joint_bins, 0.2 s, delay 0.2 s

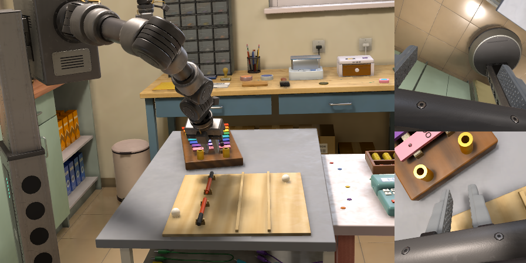R joints 70 82 -113 120 -18 -11 -113, 394 -388 887, 40 39 -83, 70 -72 0, 23. L joints 129 38 -124 109 -72 25 136, 497 308 1156, 0 0 -100, -34 -94 0, 110. Torso joints 815. Base. Camera -386 -1871 1413, 43 86 -27, 89 -46 -7

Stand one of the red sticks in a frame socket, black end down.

118 137 123 107 142 167 105 53 128 128 128 128 128 128 128 255 128 128 128 128
